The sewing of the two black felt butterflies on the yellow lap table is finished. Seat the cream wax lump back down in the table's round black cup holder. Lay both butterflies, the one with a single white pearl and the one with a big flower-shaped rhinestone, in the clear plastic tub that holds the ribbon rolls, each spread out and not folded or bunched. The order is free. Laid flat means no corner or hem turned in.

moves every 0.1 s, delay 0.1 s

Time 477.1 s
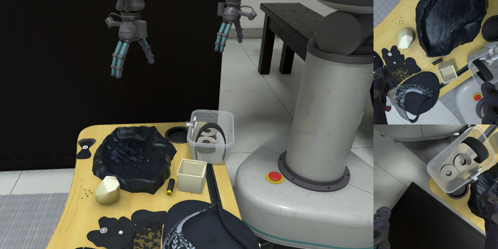C531 R530570467500600500435500424083t500450596i508549597m492549597e561486487 L473567419500600500565500576083t500550596i508451597m492451597e504479415

R500501500 L500501500
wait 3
R500503500 L500502500
R500508500e501505500 L500508500e501505500
R500513500e501511501 L500514500e501511500
R501514500e502512501 L500515500e502512500
R501510500e501507500 L501509500e502507500
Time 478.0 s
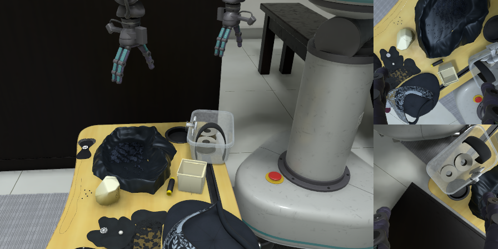C531 R530573467500600500435500424083t500450596i508549597m492549597e561489487 L473571419500600500565500576083t500550596i508451597m492451597e504482415

R500504500
L500501500
hold
hold
hold
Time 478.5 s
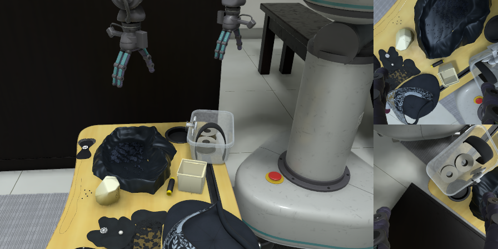C531 R530575467500600500435500424083t500450596i508549597m492549597e561491487 L473572419500600500565500576083t500550596i508451597m492451597e504484415

hold
hold
R504501503 L499503499500498501500t500496500i500504500m500504500
R508501506 L499505498501496501500t500495500i500505500m500505500
R515501513 L498507496501493502500t500495500i500505500m500505500
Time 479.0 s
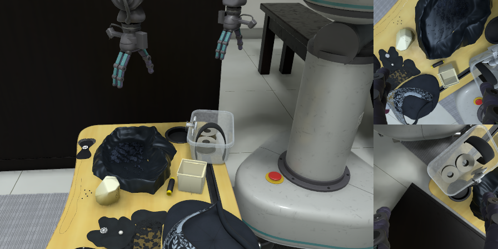C531 R531575468500600500435500424083t500450596i508549597m492549597e562491487 L473573419499600500564500577083t500548596i508453597m492453597e504485415

R522501519 L496510494501489503500t500496500i500504500m500504500
R529501525 L495514492502486504500t500496500i500504500m500504500
R534502529 L494516491502484504500t500497501i500503501m500503501
R537502531 L495516491502483504500t500481502i500515502m500515502
R537501531 L495515491502483505500t500500499i500501500m500501500
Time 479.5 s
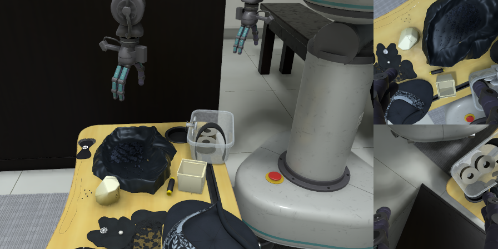C531 R545575480500600500435500424083t500450596i508549597m492549597e567485493 L470579415493600502543501590070t500541597i508460597m492460597e501488413

R537501531e518487513 L494516491502484505500t500492500i500506500m500506500
R536501530e516490511 L494516492503484504500t500508498i500494498m500494498
R531501526e513491507 L494516492503483504500
R526501521e509493504 L494516491502483505500
R518502515e505495502 L494516491502483505500
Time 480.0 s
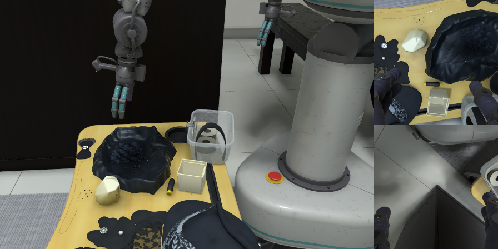C531 R564575496500600500435500424083t500450596i508549597m492549597e575479498 L467587410484599503513499599067t500539596i508461597m492461597e498495409

R511502509e503497500 L494516491502483505500
L494516491502483504500
R502502500 L494516491502483504500
L494516492502484505500
L494516492503484505500
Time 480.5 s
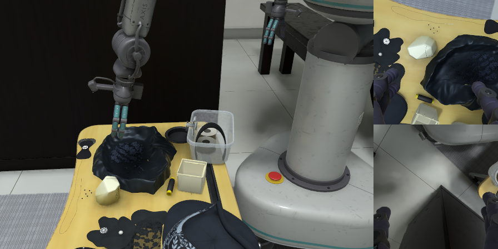C531 R568575499500600500435500424083t500450596i508549597m492549597e576478498 L463595406475597500481495598069t500541596i508460597m492460597e495502405

R501501500 L494516491503483505500
L494516491502483504500
L494516492502483504500
L494517492502483505500
L495518492502483505500
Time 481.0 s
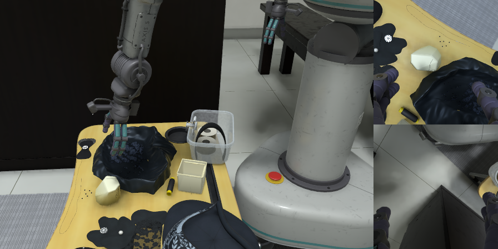C531 R568574499500600500435500424083t500450596i508549597m492549597e576478498 L460603401467594496452487587069t500541596i508460597m492460597e494511402

L495518493503484504500
L496520496503484504500
L498522497502483505500
L499523498502483505500
L499524499502484504500
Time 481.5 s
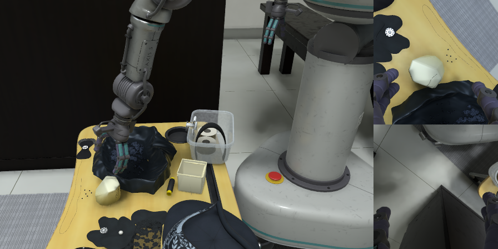C531 R568574499500600500435500424083t500450596i508549597m492549597e576478498 L458614398462592488429479567069t500541596i508460597m492460597e494522401

L499523500502485504500
L500519501502487503500
L500514501501491502500
L499509501500495502500
L500505500
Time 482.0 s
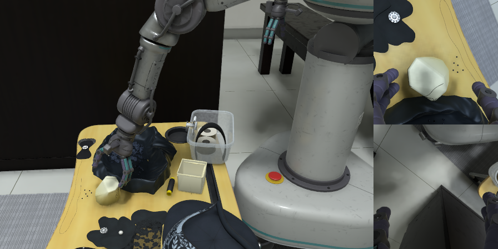C531 R568574499500600500435500424083t500450596i508549597m492549597e576478498 L457623398460590482417472548069t500541596i508460597m492460597e498535406

hold
hold
L499501500
hold
hold
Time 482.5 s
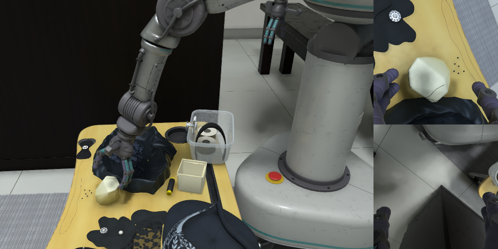C531 R568574499500600500435500424083t500450596i508549597m492549597e576478498 L458624398459590482417472547069t500541596i508460597m492460597e499536406

hold
hold
R501503499 L499502500
R501504499
L499502500
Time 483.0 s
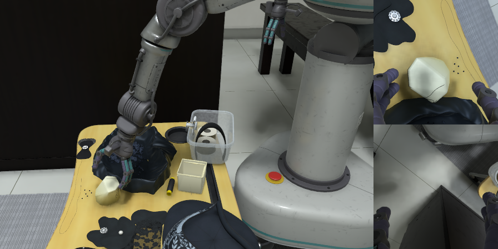C531 R568575499500600500435500424083t500450596i508549597m492549597e576478497 L457624398459590482417472547069t500541596i508460597m492460597e499536407

L499502501501500500500
hold
hold
hold
hold
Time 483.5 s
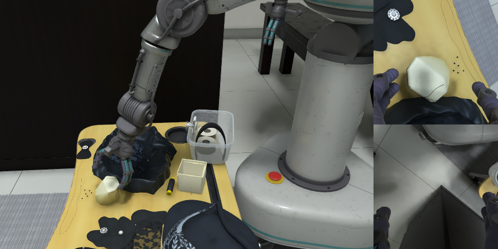C531 R568575499500600500435500424083t500450596i508549597m492549597e574478496 L457624398459590482417472547069t500541596i508460597m492460597e499536406

hold
hold
hold
hold
hold
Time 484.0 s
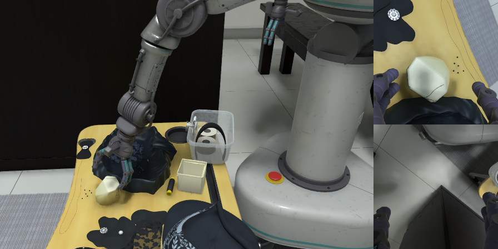C531 R568575499500600500435500424083t500450596i508549597m492549597e574478496 L457624398459590482417472547069t500541596i508460597m492460597e499536406

hold
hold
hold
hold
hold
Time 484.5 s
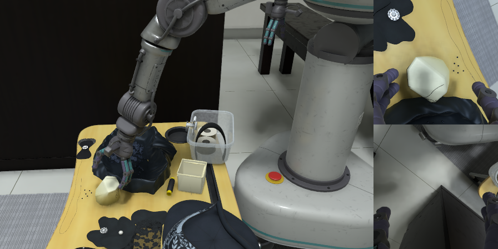C531 R568575499500600500435500424083t500450596i508549597m492549597e574478496 L457624398459590482417472547069t500541596i508460597m492460597e499536406

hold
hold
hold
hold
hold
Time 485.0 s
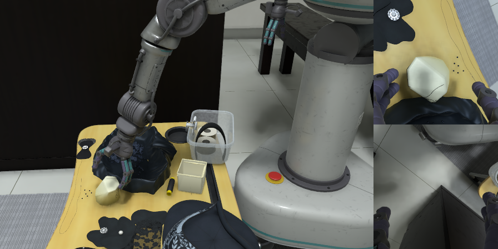C531 R568575499500600500435500424083t500450596i508549597m492549597e574478496 L457624398459590482417472547069t500541596i508460597m492460597e499536406

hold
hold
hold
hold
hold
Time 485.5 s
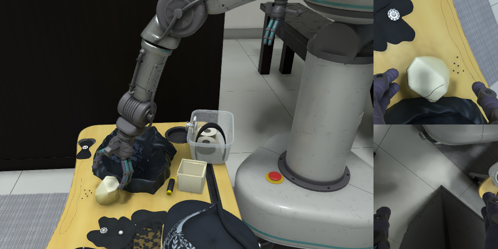C531 R568575499500600500435500424083t500450596i508549597m492549597e574478496 L457624398459590482417472547069t500541596i508460597m492460597e499536406

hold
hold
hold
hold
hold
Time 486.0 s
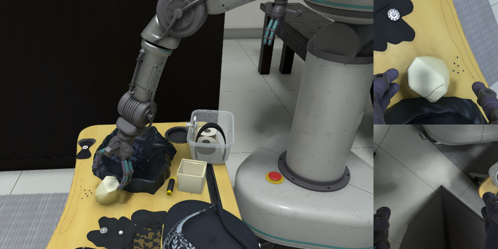C531 R568575499500600500435500424083t500450596i508549597m492549597e574478496 L457624398459590482417472547069t500541596i508460597m492460597e499536406

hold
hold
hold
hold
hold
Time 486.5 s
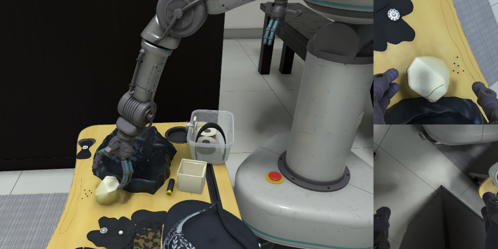C531 R568575499500600500435500424083t500450596i508549597m492549597e574478496 L457624398459590482417472547069t500541596i508460597m492460597e499536406

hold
L499505499499499500500t500498500i500502500m500502500
L499510500t500494500i500506500m500506500
L499517502500498500500t500495500
L499521503501497500500
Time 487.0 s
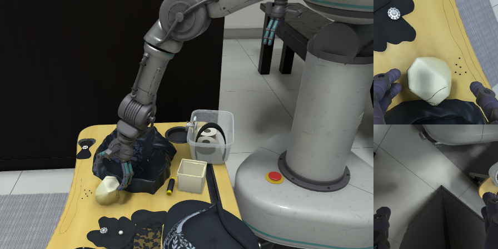C531 R568575499500600500435500424083t500450596i508549597m492549597e574478496 L457627398459589481416472547063t500538596i508463597m492463597e500539408

L499518500i500502500m500502500
L499512499499499499500t500492501i500508501m500508501
L499507499t500501500i500500501m500500501
L499503499500500500500t500501500i500499500m500499500
L499502500
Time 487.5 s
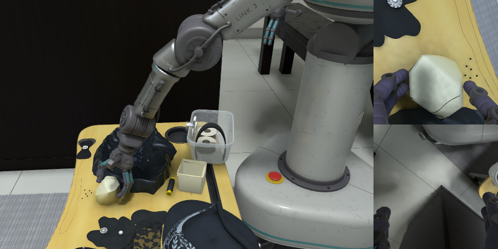C531 R568575499500600500435500424083t500450596i508549597m492549597e574478496 L457633398461590480414473544054t500534596i508468597m492468597e506550403

hold
Li500499500m500499500
Lt500498500i500501500m500501500
Lt500494500i500505500m500505500
Lt500495500
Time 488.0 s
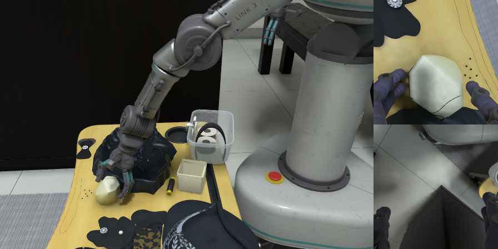C531 R568575499500600500435500424083t500450596i508549597m492549597e574478496 L457633398461590480415472544056t500534596i508467597m492467597e506550403

Li500505500m500505500
Lt500498500i500505500m500505500
Li500505500m500505500
Lt500497500i500505500m500505500
Lt500502500i500499500m500502500
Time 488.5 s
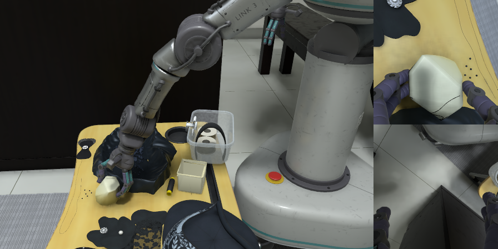C531 R568575499500600500435500424083t500450596i508549597m492549597e574478496 L457633398461590480415472544046t500531596i508473597m492473597e506549403

Lt500492499i500505499m500505499
Lt500483497i500512498m500511498
L499501501t500477495i500517497m500516497
L499498502m500516496
L499493501t500477494i500519495m500519495
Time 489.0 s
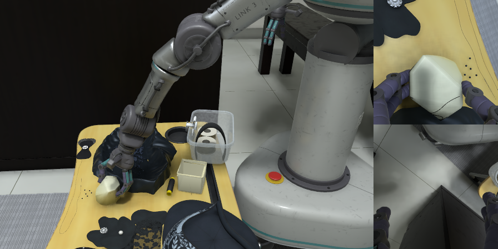C531 R568575499500600500435500424083t500450596i508549597m492549597e574478496 L457632399461590480414472544042t500528596i508475597m492475597e506549403

L499486501500501500500e485473515
L499481500
L498481498i500518496
L499487498500499500500
L500494499
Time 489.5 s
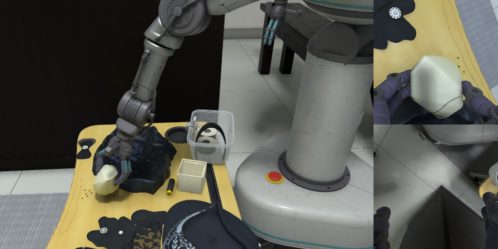C531 R568575499500600500435500424083t500450596i508549597m492549597e575478497 L457624398461590480415473545042t500528596i508475597m492475597e500538410

hold
Le500499502
hold
hold
hold
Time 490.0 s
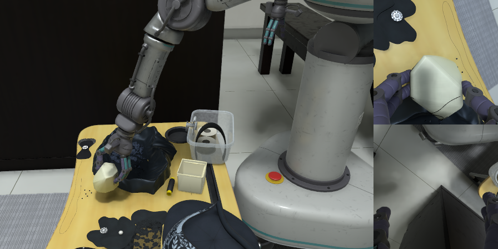C531 R568575499500600500435500424083t500450596i508549597m492549597e574478496 L457623398461590480415472544042t500528596i508475597m492475597e500536412

hold
hold
hold
hold
hold
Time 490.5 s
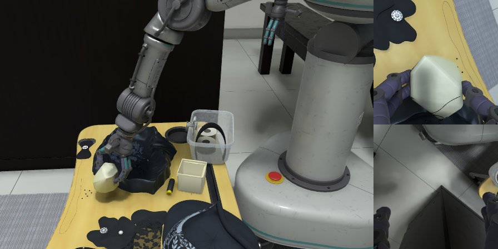C531 R568575499500600500435500424083t500450596i508549597m492549597e574478496 L457623398461590480415472544042t500528596i508475597m492475597e500536412

hold
hold
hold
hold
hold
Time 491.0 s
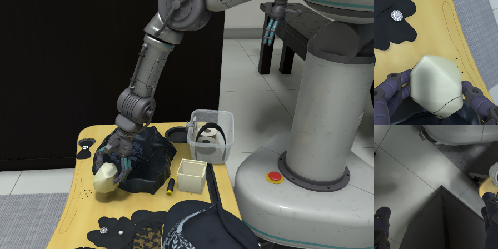C531 R568575499500600500435500424083t500450596i508549597m492549597e574478496 L457623398461590480415472544042t500528596i508475597m492475597e500536412

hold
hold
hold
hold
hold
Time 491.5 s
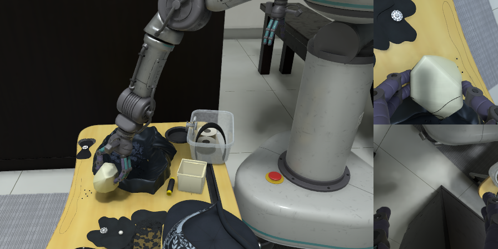C531 R568575499500600500435500424083t500450596i508549597m492549597e574478496 L457623398461590480415472544042t500528596i508475597m492475597e500536412

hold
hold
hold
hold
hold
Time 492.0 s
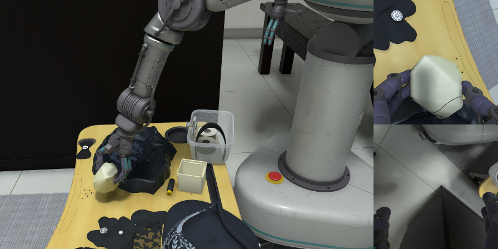C531 R568575499500600500435500424083t500450596i508549597m492549597e574478496 L457623398461590480415472544042t500528596i508475597m492475597e500536412

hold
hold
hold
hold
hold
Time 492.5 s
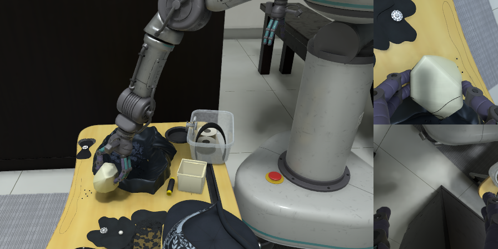C531 R568575499500600500435500424083t500450596i508549597m492549597e574478496 L457623398461590480415472544042t500528596i508475597m492475597e500536412

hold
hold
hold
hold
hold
